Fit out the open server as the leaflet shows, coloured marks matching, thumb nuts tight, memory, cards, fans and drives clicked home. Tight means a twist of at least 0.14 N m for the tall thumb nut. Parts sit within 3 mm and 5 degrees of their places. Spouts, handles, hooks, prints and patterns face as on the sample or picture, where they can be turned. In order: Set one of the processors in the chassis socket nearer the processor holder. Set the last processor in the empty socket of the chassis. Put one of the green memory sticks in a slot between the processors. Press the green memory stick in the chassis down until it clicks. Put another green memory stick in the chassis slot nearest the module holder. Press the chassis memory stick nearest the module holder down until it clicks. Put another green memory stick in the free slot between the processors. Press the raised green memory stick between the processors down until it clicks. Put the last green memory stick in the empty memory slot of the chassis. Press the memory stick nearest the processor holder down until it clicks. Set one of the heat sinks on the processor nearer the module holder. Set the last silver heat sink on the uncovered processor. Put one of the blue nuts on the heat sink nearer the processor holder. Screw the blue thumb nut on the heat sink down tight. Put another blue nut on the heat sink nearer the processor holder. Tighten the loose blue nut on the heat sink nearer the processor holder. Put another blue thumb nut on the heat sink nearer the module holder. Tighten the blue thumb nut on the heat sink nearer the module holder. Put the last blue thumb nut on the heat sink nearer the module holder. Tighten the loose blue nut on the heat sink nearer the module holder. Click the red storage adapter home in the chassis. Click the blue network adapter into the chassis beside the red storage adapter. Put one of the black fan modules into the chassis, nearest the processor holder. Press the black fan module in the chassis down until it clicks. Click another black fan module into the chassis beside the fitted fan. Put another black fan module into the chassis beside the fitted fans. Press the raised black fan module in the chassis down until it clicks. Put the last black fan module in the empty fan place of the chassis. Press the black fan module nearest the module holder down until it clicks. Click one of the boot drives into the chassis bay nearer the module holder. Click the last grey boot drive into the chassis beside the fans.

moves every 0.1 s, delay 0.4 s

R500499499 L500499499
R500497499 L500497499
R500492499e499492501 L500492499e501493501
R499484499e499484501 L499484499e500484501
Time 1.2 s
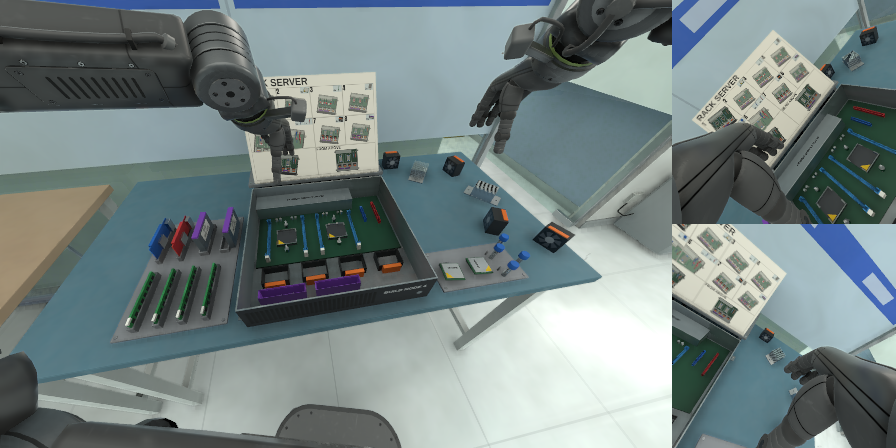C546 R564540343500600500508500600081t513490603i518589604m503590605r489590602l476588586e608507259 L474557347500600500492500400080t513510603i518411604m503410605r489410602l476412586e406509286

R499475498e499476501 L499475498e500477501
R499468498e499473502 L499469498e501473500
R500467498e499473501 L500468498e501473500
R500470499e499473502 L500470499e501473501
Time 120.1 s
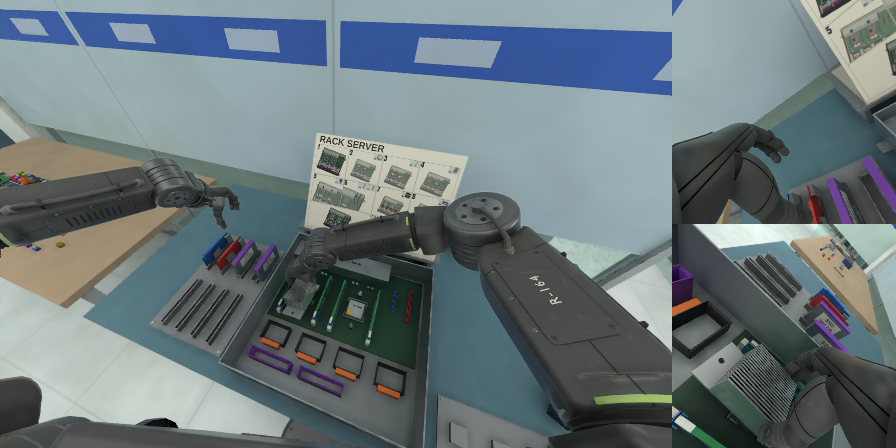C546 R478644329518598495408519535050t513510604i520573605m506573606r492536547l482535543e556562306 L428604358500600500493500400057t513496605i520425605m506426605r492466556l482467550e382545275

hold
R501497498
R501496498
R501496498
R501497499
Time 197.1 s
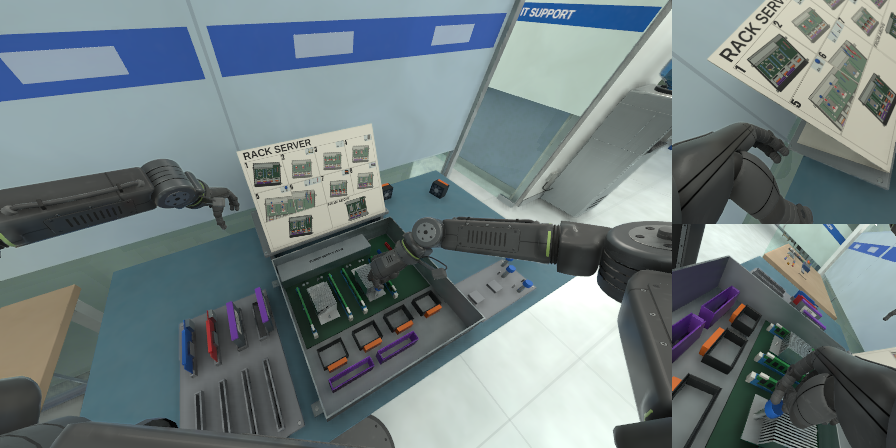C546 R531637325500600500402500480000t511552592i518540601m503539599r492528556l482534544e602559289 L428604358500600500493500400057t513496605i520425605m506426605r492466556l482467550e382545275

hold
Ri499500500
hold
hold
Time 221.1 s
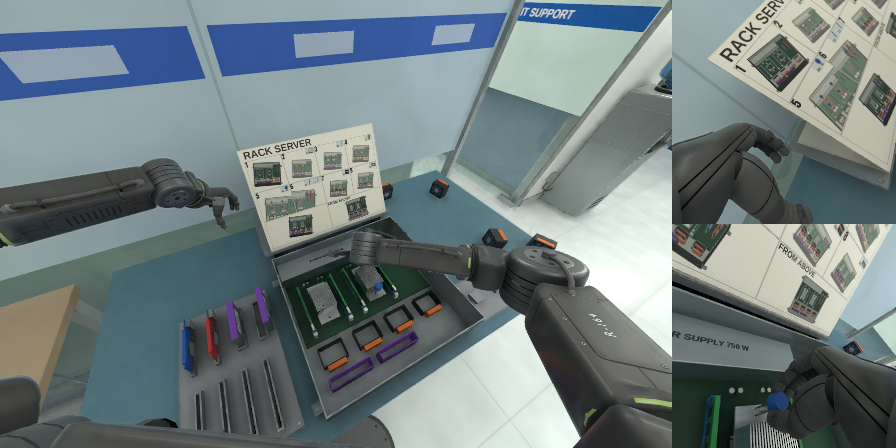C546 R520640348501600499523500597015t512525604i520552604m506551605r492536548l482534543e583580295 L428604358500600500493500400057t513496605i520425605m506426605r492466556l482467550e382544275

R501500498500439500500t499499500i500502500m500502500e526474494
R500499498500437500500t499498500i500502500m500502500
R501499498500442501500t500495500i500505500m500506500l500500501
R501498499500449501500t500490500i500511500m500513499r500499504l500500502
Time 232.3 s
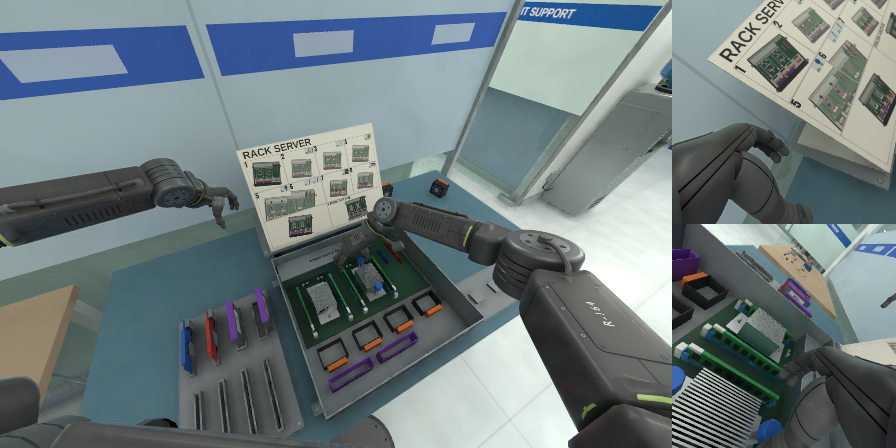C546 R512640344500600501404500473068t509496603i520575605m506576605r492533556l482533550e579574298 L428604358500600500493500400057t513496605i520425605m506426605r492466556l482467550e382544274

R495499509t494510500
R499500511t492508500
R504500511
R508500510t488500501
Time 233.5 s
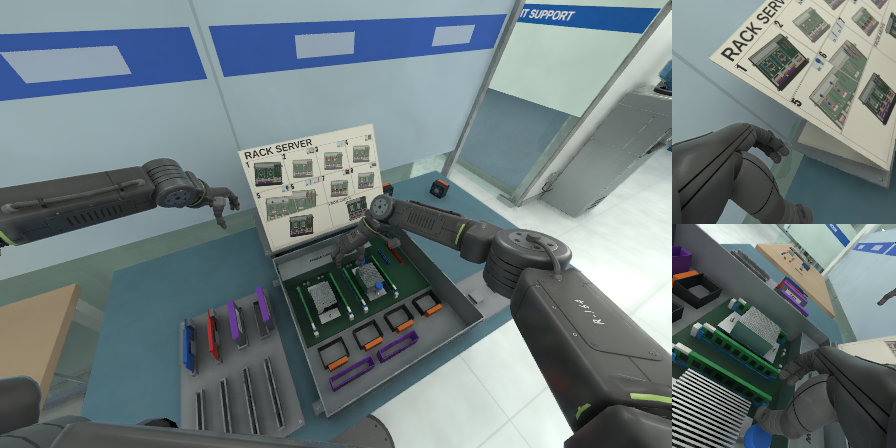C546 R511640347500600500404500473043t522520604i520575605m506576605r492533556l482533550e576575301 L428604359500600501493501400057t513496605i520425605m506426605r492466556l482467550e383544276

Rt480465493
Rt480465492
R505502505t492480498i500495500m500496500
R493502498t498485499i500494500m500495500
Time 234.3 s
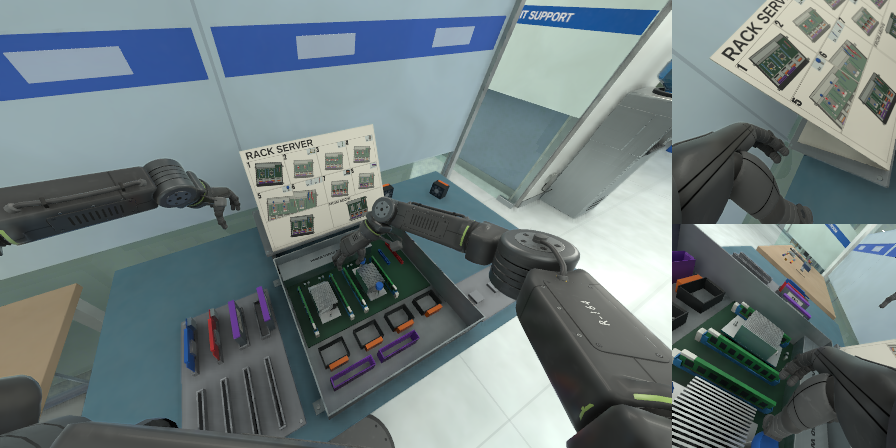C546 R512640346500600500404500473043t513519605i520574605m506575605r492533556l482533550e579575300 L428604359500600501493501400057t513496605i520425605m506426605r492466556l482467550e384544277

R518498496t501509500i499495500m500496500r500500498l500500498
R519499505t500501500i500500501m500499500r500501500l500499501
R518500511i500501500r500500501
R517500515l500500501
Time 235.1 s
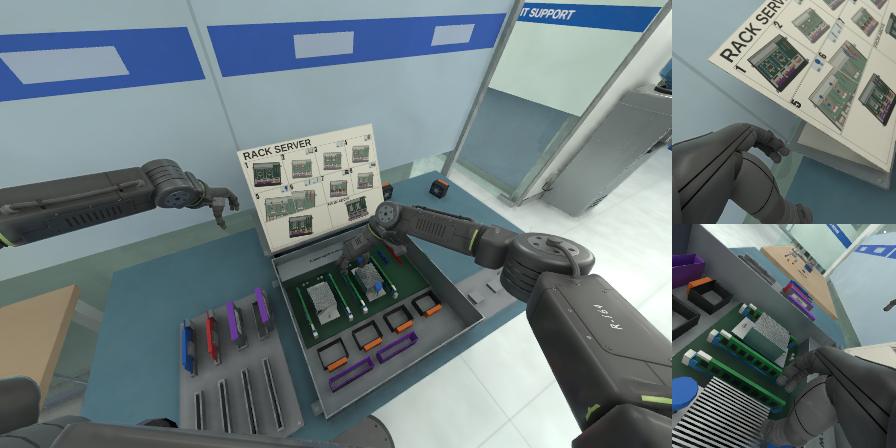C546 R514641343500600501404500473041t513513604i520567606m506567605r492534555l482532550e582575298 L428604358500600501493501400057t513496605i520425605m506426605r492466556l482467550e382544275

hold
hold
R501499499
hold
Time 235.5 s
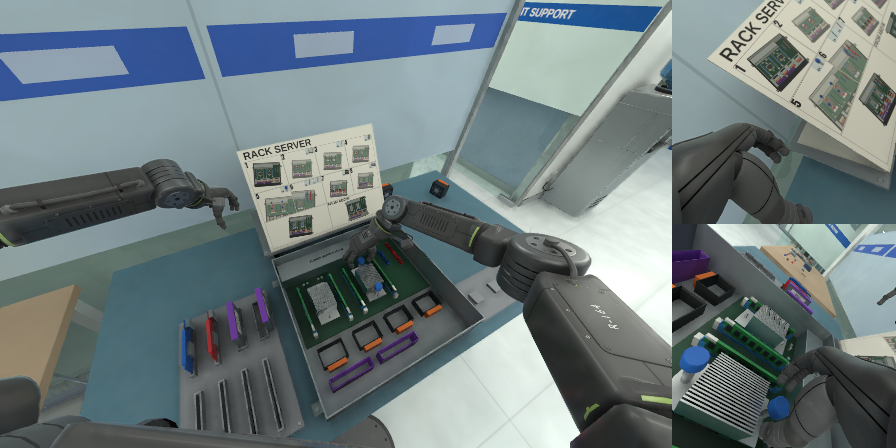C546 R519641347500600500404500473044t513511604i520567605m506568605r492533556l482533550e581575298 L428605358500600500493500400057t513496605i520425605m506426605r492466556l482467550e382544275

Rt500504500i500496500m500496500
Rt500505500i500495500m500495500
Rt500505500i500495500m500495500
Rt500504500i500495500m500495500
Rt500504500i500496500m500495500
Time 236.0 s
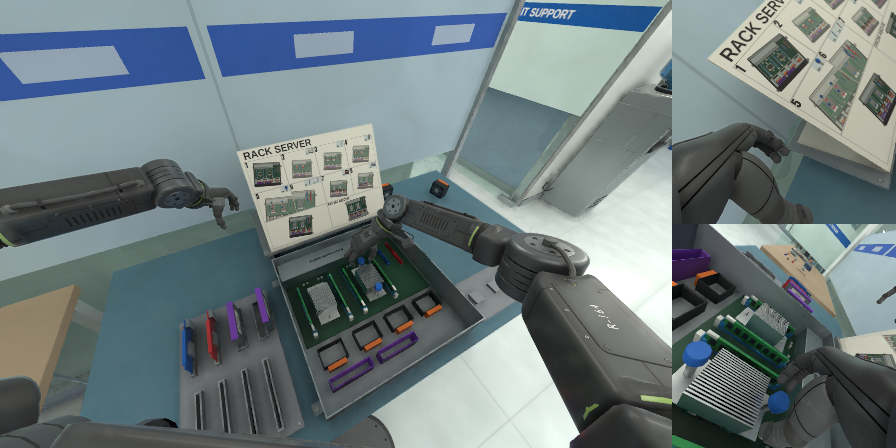C546 R520641348500600500404500473044t513511605i520567605m506568605r492533556l482533550e580575298 L428604358500600500493500400057t513496605i520425605m506426605r492466556l482467550e382544275

Rt500504500i500496500m500495500
Rt500504500i500496500m500495500
Rt500504500i500496500m500495500
Rt500505500i500496500m500495500
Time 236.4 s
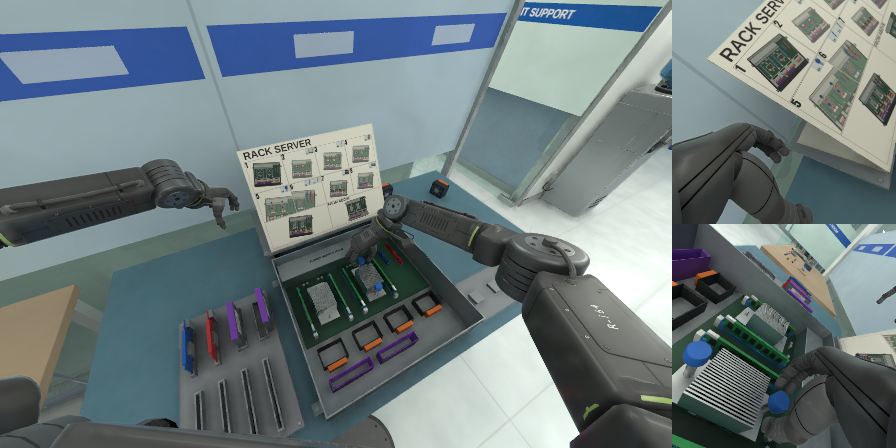C546 R520641348500600500404500473031t513517605i520560605m506561605r492533556l482533550e580575298 L428605358500600500493500400057t513496605i520425605m506426605r492466556l482467550e382544275

Rt500505500i500496500m500495500
Rt500505500i500496500m499500500
Rt500505500i500495500m500501500
Rt500504499i500499500m500497499
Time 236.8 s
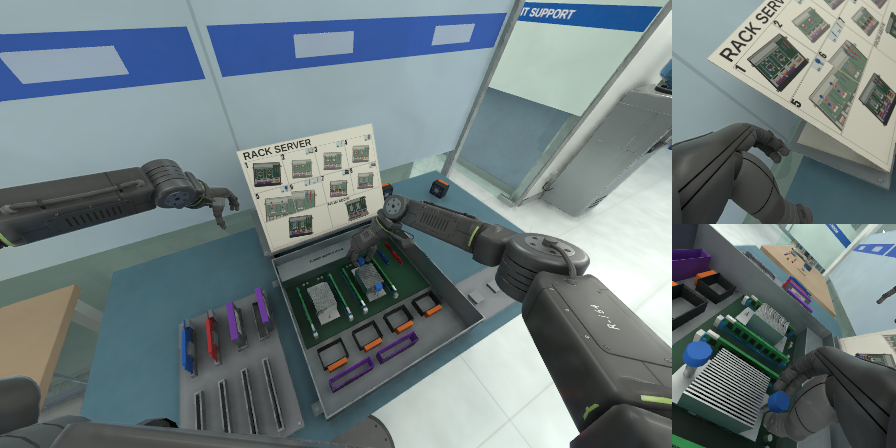C546 R520641348500600500404500473021t513522605i520556605m506555605r492533556l482533550e580575298 L428605358500600500493500400057t513496605i520425605m506426605r492466556l482467550e382544275

Rt501518493i498492497m500489496r500500498l500500499
Rt503528487i497486494m499485493l501500498
Rr500500497
Rt503527487i498485494m499485493l501500498
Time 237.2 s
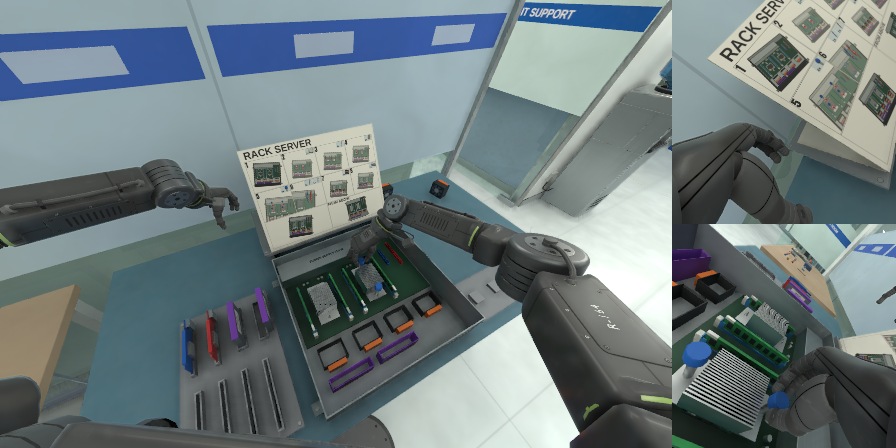C546 R520641348500600500404500473016t513525605i520553606m505555606r492533556l482533550e580575298 L428604358500600500493500400057t513496605i520425605m506426605r492466556l482467550e382544275

Rt503528487r500500498l500500498
Rr500500498l500500498
Rt504529486i497485494m500484493r500500498l500500498
Ri497484494r500500498
Rt504530485r500500498l500501498
Rt504531484i498483493m498483492r500500498
R501499498t503532484r500501498
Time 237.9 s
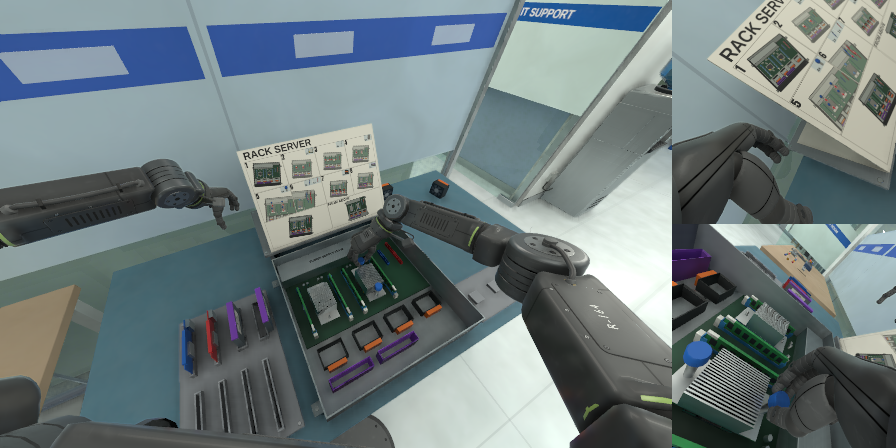C546 R520641348500600500404500473012t513527604i520552605m505552605r492533551l482533546e580575298 L428604358500600500493500400057t513496605i520425605m506426605r492466556l482467550e382544275

Rr500497504l500500499
hold
hold
Rt504532484i494485494r500497504
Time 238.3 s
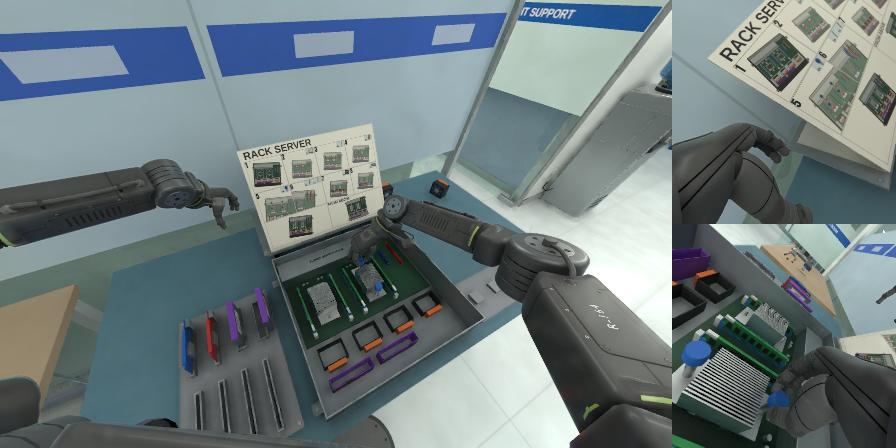C546 R520641348500600500404500473012t514527604i522551605m507552605r492533549l482534544e580575298 L428605358500600500493500400057t513496605i520425605m506426605r492466556l482467550e382544275

hold
hold
hold
hold
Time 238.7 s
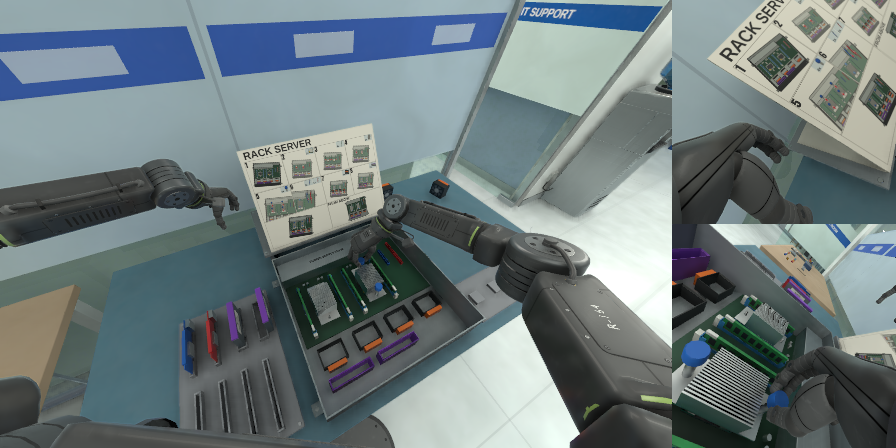C546 R520641348500600501404500473012t513527604i523550605m508552605r492530553l482534543e580575297 L428605358500600500493500400057t513496605i520425605m506426605r492466556l482467550e382544274

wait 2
R501499499500515500500e512496496
R501499499500531500500
R501499499501543500500e531486490
R502499499501547500500
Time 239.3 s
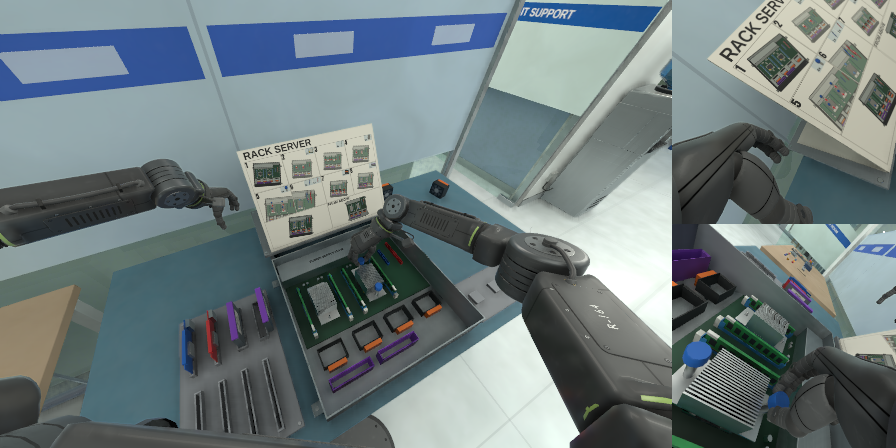C546 R520641348500600500404500473013t512527604i519552605m507553606r492528556l482534543e580575298 L428605358500600500493500400057t513496605i520425605m506426605r492466556l482467550e382544275

R502499500501547501500
R502499500500546501500
R502500500500545501500
R501500500500544501500
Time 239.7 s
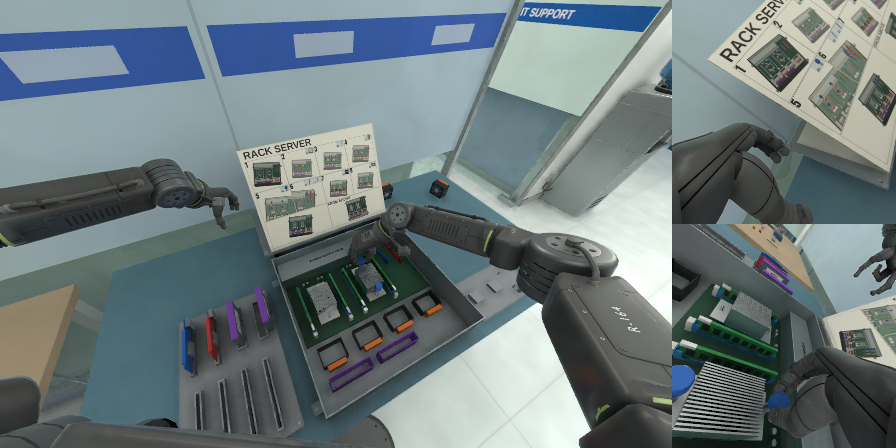C546 R520641348501600501400501507013t510527604i519551605m508553606r492528556l482534543e587573296 L428604358500600501493501400057t513496605i520425605m506426605r492466556l482467550e382544275

R502499500501545501500
R502499501501547501500i498486494
R504499502502549500500t515530486i498488495
R504498502502549500500t517529487i498490496
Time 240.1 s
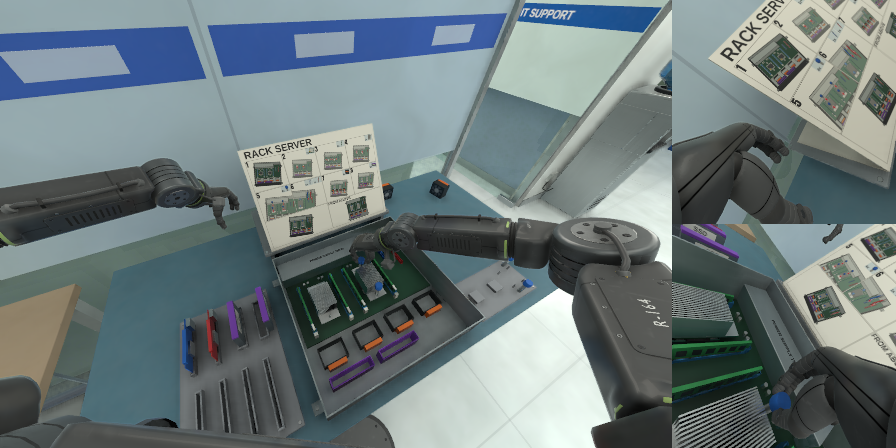C546 R520641348501600500418501557012t506528603i519550605m508554606r492528556l482534543e592564295 L428604359500600500493501400057t513496605i520425605m506426605r492466556l482467550e382544275

R505498502501549500500e482520504
R506498502501548500500t518529487i498492497m495480491
R506498502501537499500t519528487i498494497
hold
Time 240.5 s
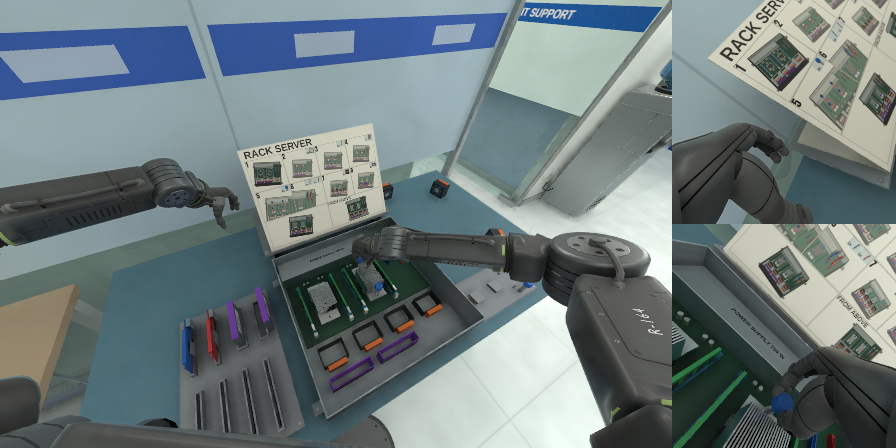C546 R519641347500600500458500591010t502529603i519547604m509554606r492528556l482534543e593570293 L428604358500600500493500400057t513496605i520425605m506426605r492466556l482467550e382544275

hold
R506498500500503499500
hold
Rt517524490i498494497m495483492
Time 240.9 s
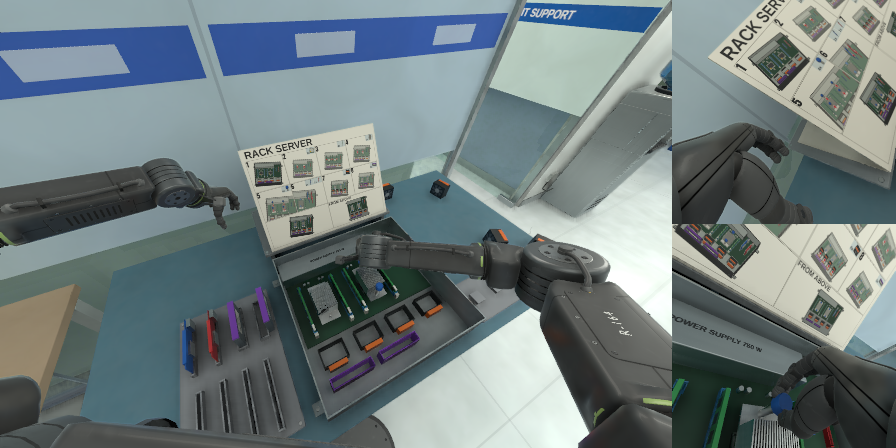C546 R519641347499600501506499600009t501530602i519547604m510554606r492528556l482534543e588576294 L428604358500600500493500400057t513496605i520425605m506426605r492466556l482467550e383544275

Rt508510498i499498499m498493498
Rt500499500i500501500m500501500
Ri500501500
R506499499t501498500i500502500m500501500
Rt500498500i499501500m500502500
Rt501495500i499502499m500504499
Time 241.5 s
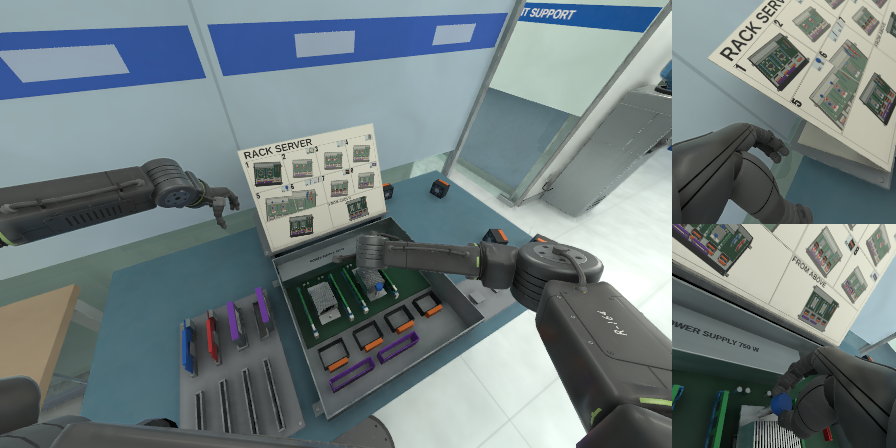C546 R519641348499600501509499600010t500529602i519548604m510555606r492528556l482534543e586577295 L428604358500600500493500400057t513496605i520425605m506426605r492466556l482467550e383544275

Rt506491501i499509500m499506499r500503500l500499503
Rt508492502i500510500m497503499r500504501l500499504
Rt508495502r500502500l500499505
Rt506498501i500502501r500501500
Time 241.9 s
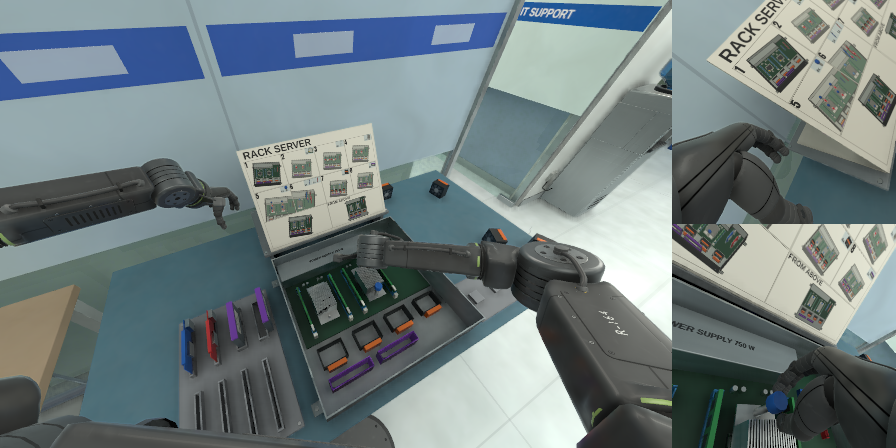C546 R520640348500600501510499599017t501526602i520553605m510558607r492528556l482534543e586577295 L428604358500600500493500400057t513496605i520425605m506426605r492466556l482467550e382544275

Ri500499500m498499500r499503499l500500503
Rt502500500i500498500m498499500
hold
hold
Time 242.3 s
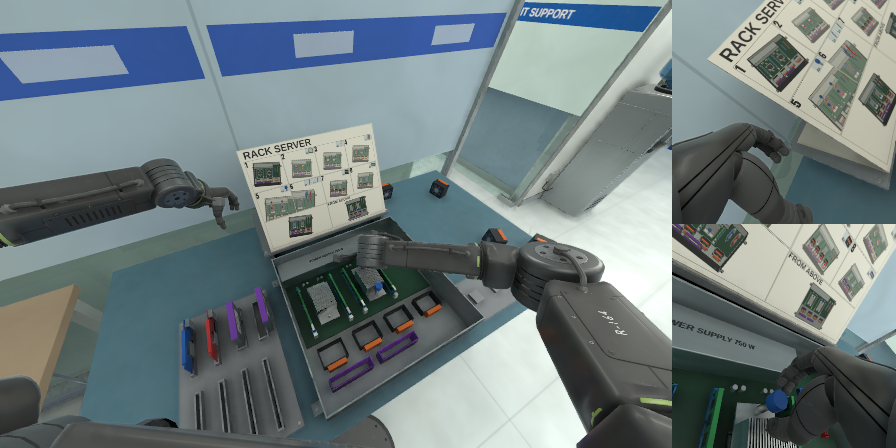C546 R520641348500600501510499599032t509518604i520563605m507562605r492531556l482533548e586577295 L428604358500600500493500400057t513496605i520425605m506426605r492466556l482467550e382544275

R502486499
R507474498e509478503
R525468496500498500500e526468496
R545472493500496500500e541468485
R561481491499494500500e551477472
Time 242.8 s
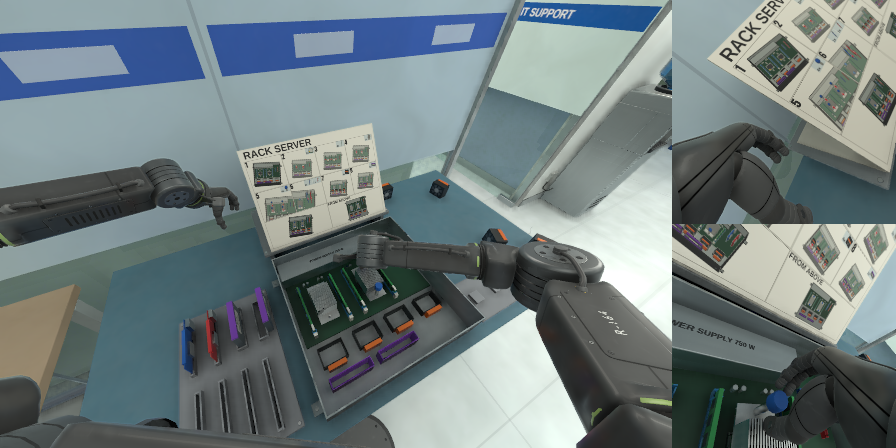C546 R520641348500600501510499599031t512518605i520561605m505561605r492534555l482533550e585577295 L428604358500600500493500400057t513496605i520425605m506426605r492466556l482467550e382544275

R568488490499494500500e554486462
R570494489499494500500
R569496489500494500500
R569498489500494500500
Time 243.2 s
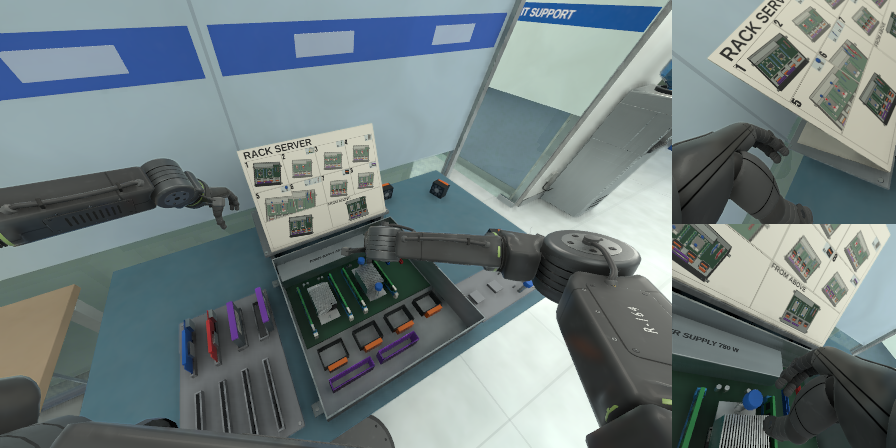C546 R527632347500600501509499600030t512518605i520561605m505561605r492534555l482533550e593569293 L428604358500600500493500400057t513496605i520425605m506426605r492466556l482467550e382544275

R569499490500494500500
R569499490500494500500e530485455
R569499490500494500500
R569500489500494499500
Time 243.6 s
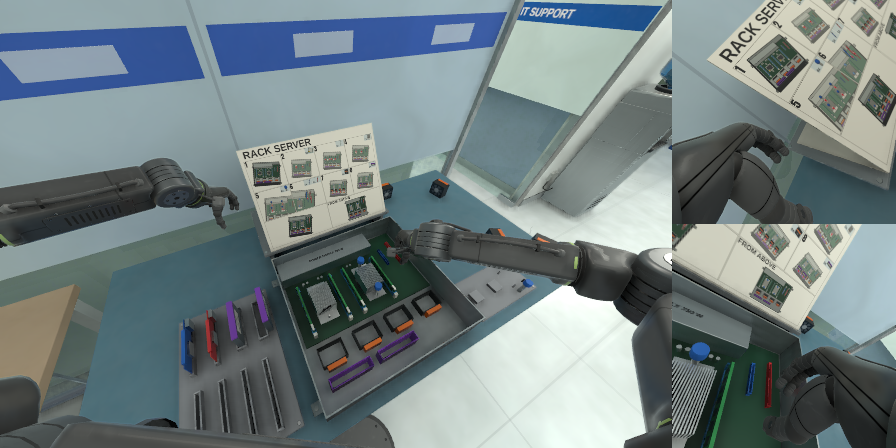C546 R549629344500600500501500600030t512518605i520561605m505561605r492534555l482533550e611564280 L428604358500600500493500400057t513496605i520425605m506426605r492466556l482467550e382544275

R569500489500494499500
R569500489500494500500
R569499490500494500500
R569499490500493500500
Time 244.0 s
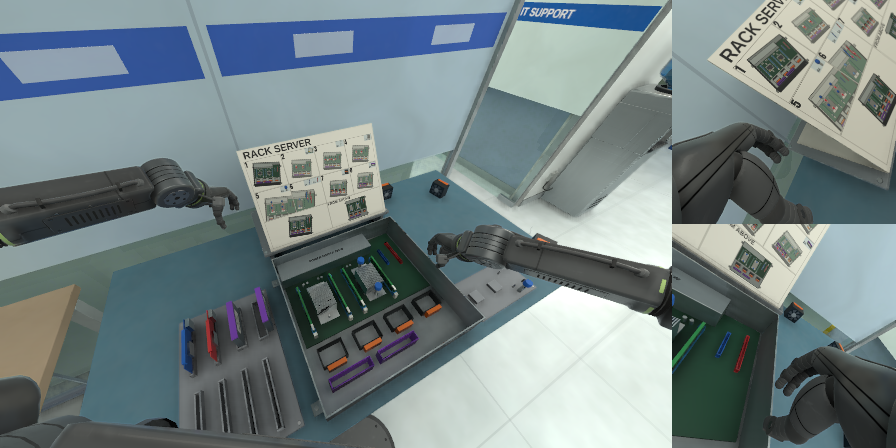C546 R573629341500600500494500600030t512518605i520561605m505561605r492534555l482533550e622560263 L428604358500600500493500400057t513496605i520425605m506426605r492466556l482467550e382544275

R569500490500493499500
R568501490500493499500
R567503490500494500500
R565507490500494500500
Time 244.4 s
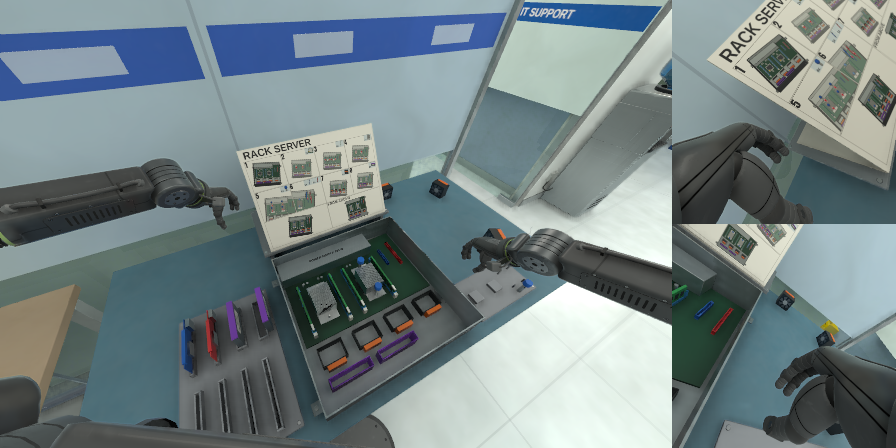C546 R597629338499600500486500599030t512518605i520561605m505561605r492534555l482533550e627557250 L428604358500600500493500400057t513496605i520425605m506426605r492466556l482467550e382544275

R561511491500494500500
R548516493501495499500
R532519495
R516515497
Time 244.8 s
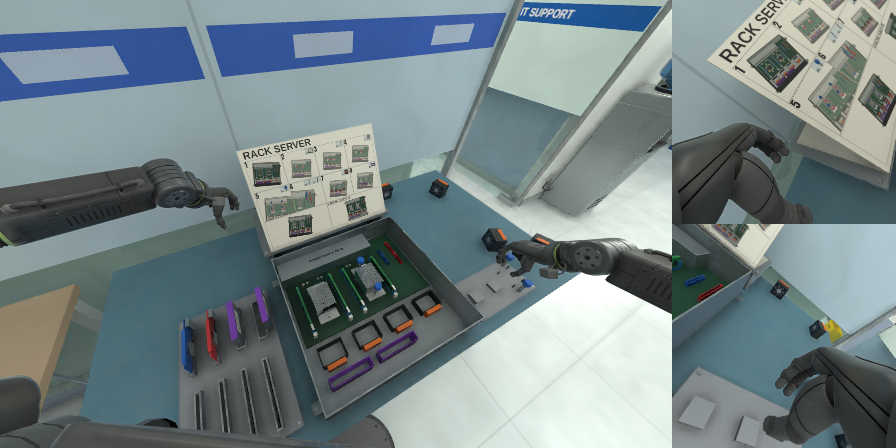C546 R620629335500600500479500598030t512518605i520561605m505561605r492534555l482533550e629557244 L428604358500600500493500400057t513496605i520425605m506426605r492466556l482467550e382544275

hold
R501501499
hold
hold
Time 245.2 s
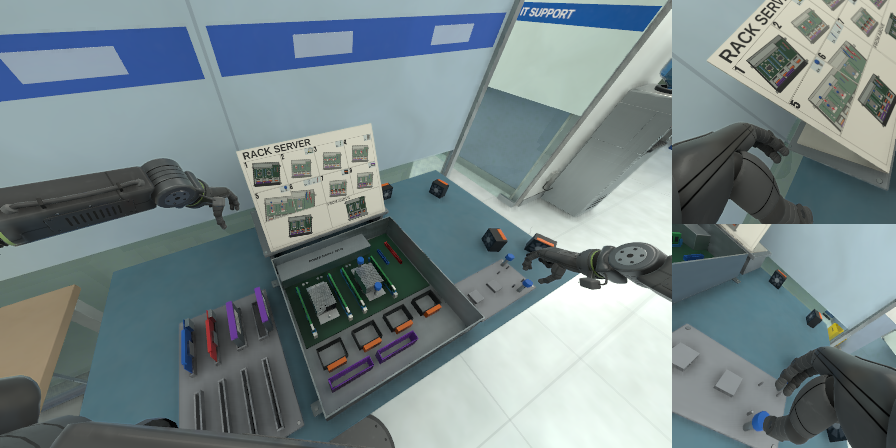C546 R638634332499600500473500596030t512518605i520561605m505561605r492534555l482533550e628560246 L428604358500600500493500400057t513496605i520425605m506426605r492466556l482467550e381544275

hold
R499499499
R499502499500499500500
R499509500
R499515500e497505511
R499519500499499500500
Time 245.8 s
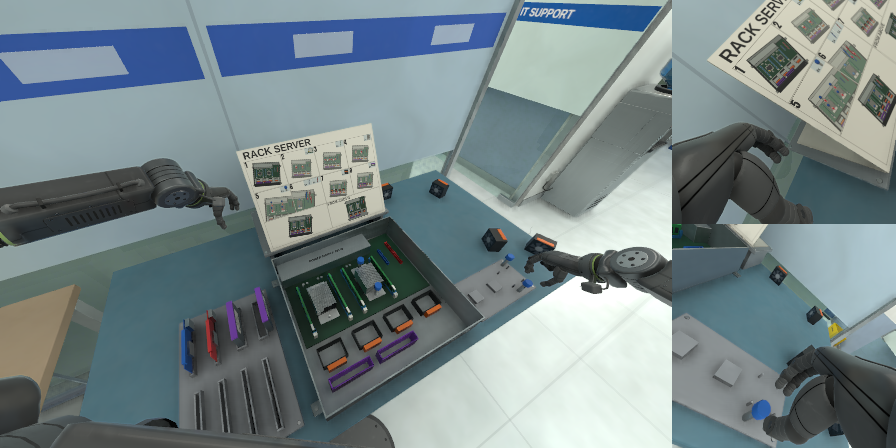C546 R640637332500600500473500596030t512518605i520561605m505561605r492534555l482533550e628561246 L428604358500600500493500400057t513496605i520425605m506426605r492466556l482467550e381544275

R500517499
R499516499500500500500
R500511499
hold
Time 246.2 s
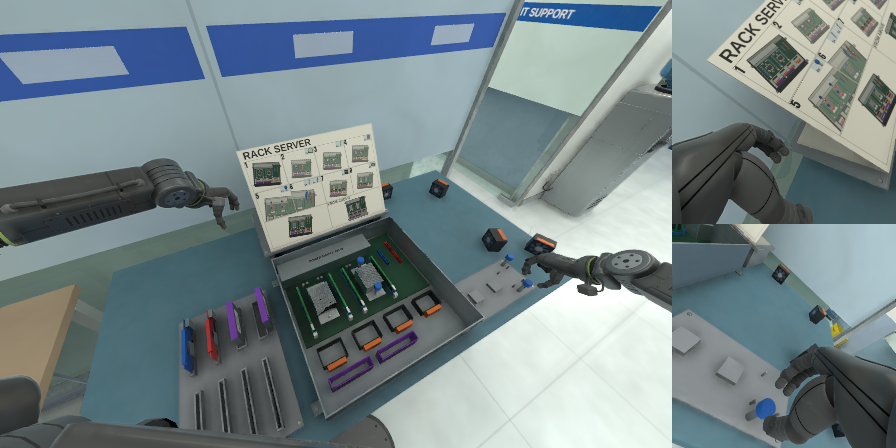C546 R640640332500600500472500596030t512518605i520561605m505561605r492534555l482533550e627562248 L428604358500600500493500400057t513496605i520425605m506426605r492466556l482467550e382544275

hold
hold
hold
hold
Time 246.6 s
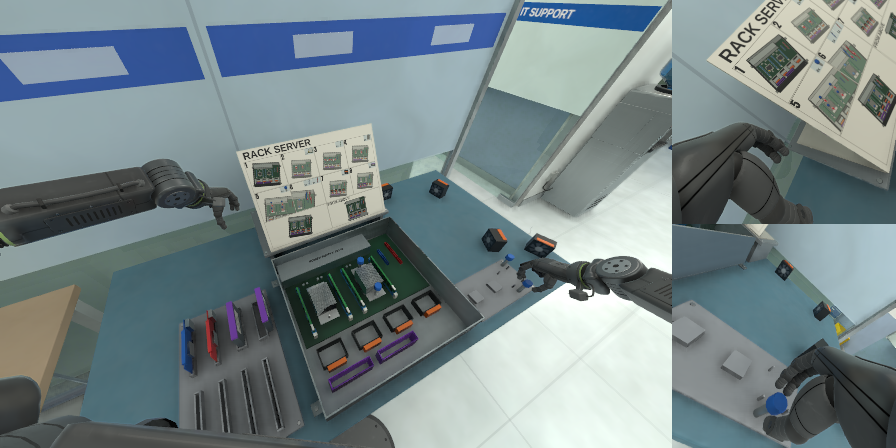C546 R640645332500600500472500596030t512518605i520561605m505561605r492534555l482533550e626564250 L428604358500600500493500400057t513496605i520425605m506426605r492466556l482467550e381544275

R499499499
R498499499
hold
hold
R499499499
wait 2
R500499499t501505500i500496500m500495500
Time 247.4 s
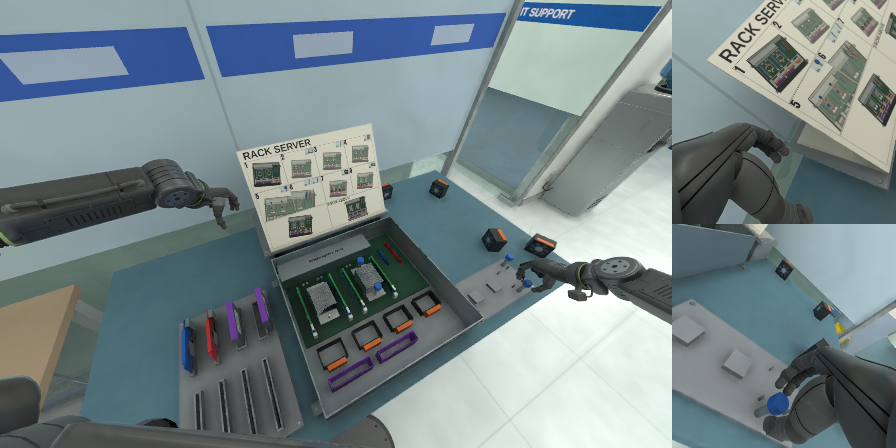C546 R640646332500600500472500596030t512518605i520561605m505561605r492534555l482533550e626565251 L428604358500600500493500400057t513496605i520425605m506426605r492466556l482467550e381544275

R501499499
Rt500505500i500496500m500495500
Rt500504500i500496500m500495500
Rt500504500i500496500m500495500
Rt500504500i500496500m500495500
Rt500499500i500495500m500499500
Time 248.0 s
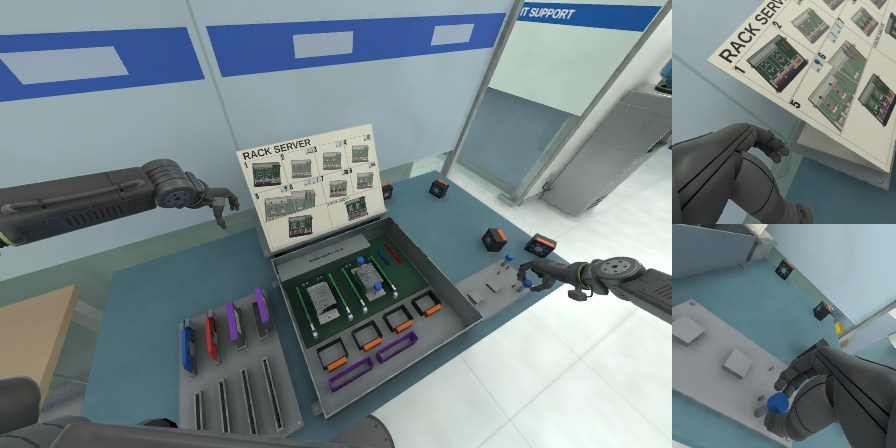C546 R640646332500600500472500596023t513522605i520557605m505556605r492534555l482533550e626565250 L428604358500600500493500400057t513496605i520425605m506426605r492466556l482467550e381544275

Ri500495500
Rt500506499i500499500m500497499
Rt501512497i500499499m500495498r500500498l500500498
Rt501509498i500501499m500496499l501500498
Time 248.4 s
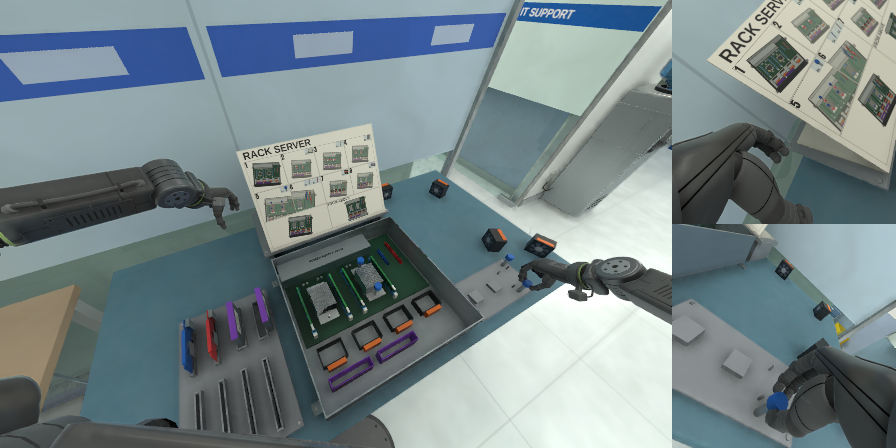C546 R640646332500600500472500596016t513524605i520553605m505552606r492534555l482533550e626565251 L428604358500600500493500400057t513496605i520425605m506426605r492466556l482467550e382544275

Rt501508498i499498499r500500497
Ri499497499m499495498l501500498
R499498499r500500498
R499495499r500500498l500500498
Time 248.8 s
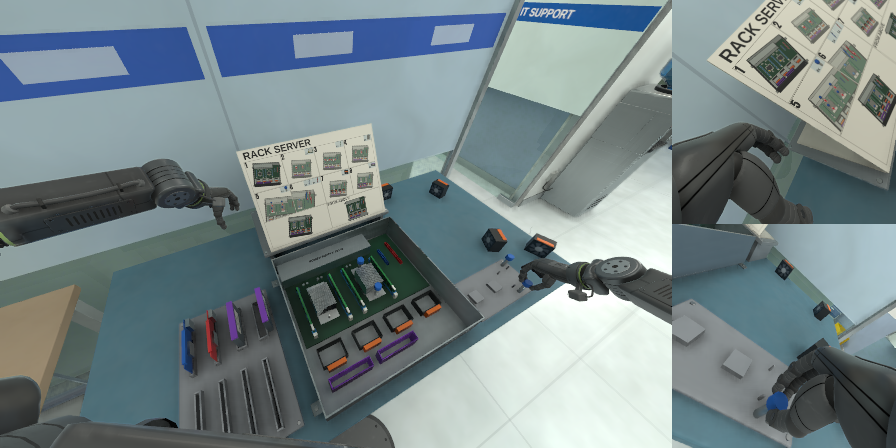C546 R640646332500600500472500596015t513525605i520552605m506552606r492534554l482533549e626565251 L428604358500600500493500400057t513496605i520425605m506426605r492466556l482467550e382544275

R500490499m500495498r500500498
R500484499t500508498l500501498
R499480499i500496499r500501498
R499480499
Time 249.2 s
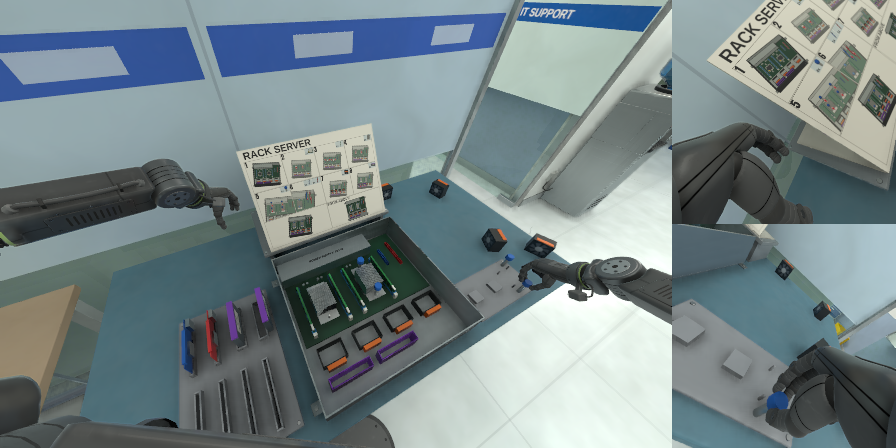C546 R640646332500600500472500596015t513525605i520553605m505552606r492534552l483533547e626565251 L428604358500600500493500400057t513496605i520425605m506426605r492466556l482467550e381544275

R500483499l500501499
R499489499t500509498r500501499
hold
hold
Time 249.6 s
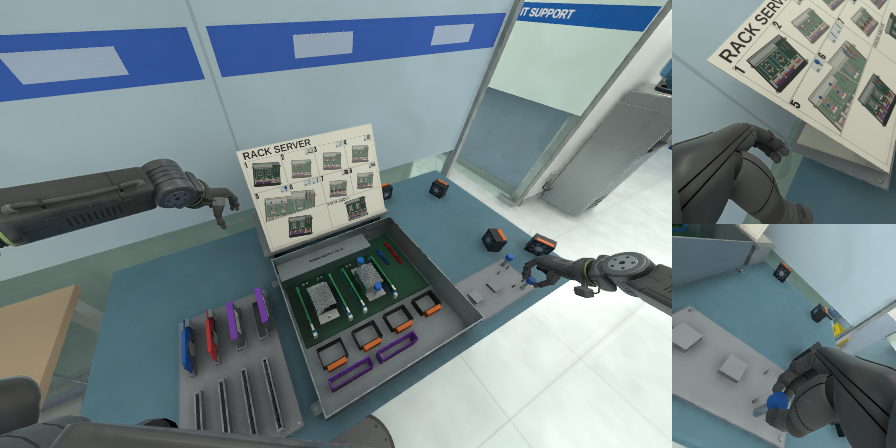C546 R640641332500600500472500596015t513525605i520552605m505552606r492534550l482534545e627563249 L428604358500600500493500400057t513496605i520425605m506426605r492466556l482467550e381544275

R500499499m500494498r500501499l500500499
hold
R499497499i499496499
R498486499t501510497
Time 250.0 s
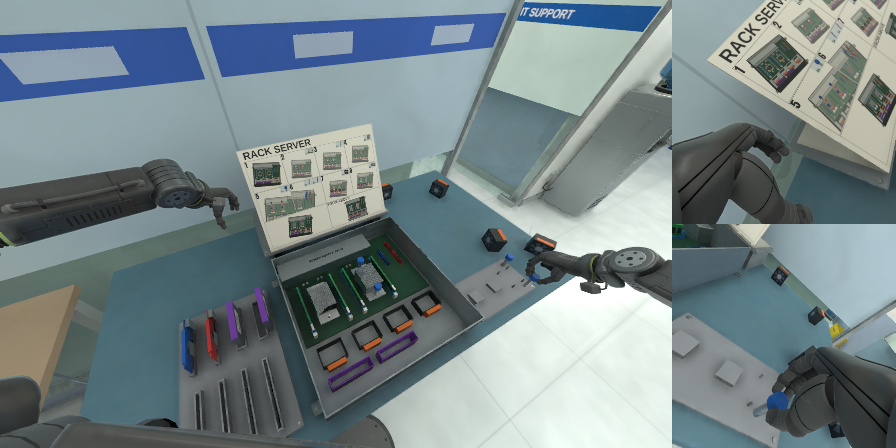C546 R640637332500600500472500596015t513525605i520552605m505552606r492535548l482535544e628561247 L428604358500600500493500400057t513496605i520425605m506426605r492466556l482467550e381544275

R494473498500498500500
R485459497500494500500r499501499
R472452495500490500500
R458455492500485500500
R447463491500481500500
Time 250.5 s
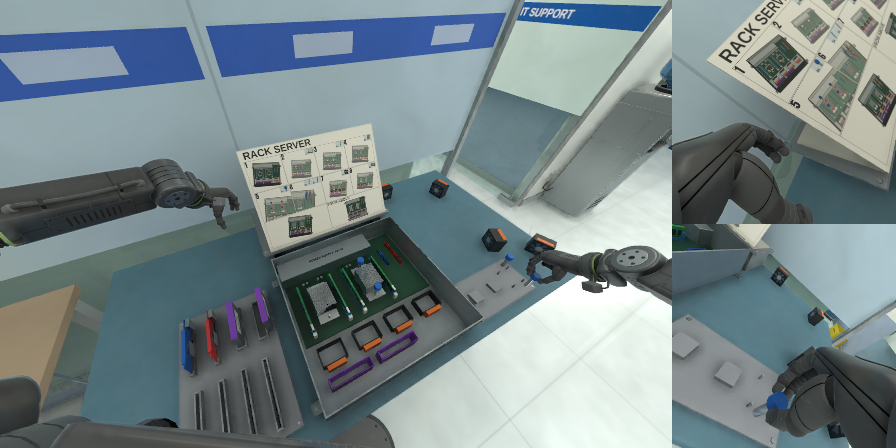C546 R640635332500600500472500596014t513525605i520552605m505552606r492536548l482535543e628560247 L428604358500600500493500400057t513496605i520425605m506426605r492466556l482467550e381544275

R440475490500478500500
R437484490500477500500
R435492489500476501500
R435496489500476501500
